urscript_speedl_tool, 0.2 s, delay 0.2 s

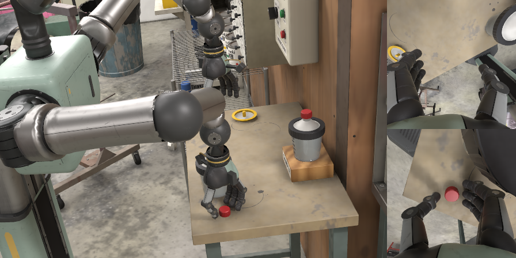R -19 846 1105, 0 100 1, 77 0 64, 44, tips 0 -32 145, 23 30 146, 0 30 147, -23 30 146. L -4 673 1401, -1 100 0, -58 0 -82, 113, tips 0 66 145, 23 -65 147, 0 -65 147, -23 -64 147. Base. Camera 868, -6 48 88, 99 12 0

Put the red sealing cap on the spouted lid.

speedl(in_tool([0.000, 0.000, 0.000, 0.00, 0.00, 0.00]), a=5) # right
rq_move(202) # right
set_thumb([0.000, 0.032, 0.000]) # right
set_index([0.000, -0.038, 0.000]) # right
set_middle([0.000, -0.037, 0.000]) # right
set_ring([0.000, -0.037, 0.000]) # right
speedl(in_tool([0.000, 0.000, 0.000, 0.00, 0.00, 0.00]), a=5) # left
rq_move(25) # left
set_thumb([0.000, 0.000, 0.000]) # left
set_index([0.000, 0.000, 0.000]) # left
set_middle([0.000, 0.000, 0.000]) # left
set_ring([0.000, 0.000, 0.000]) # left
set_base([0.000, 0.000, 0.00])
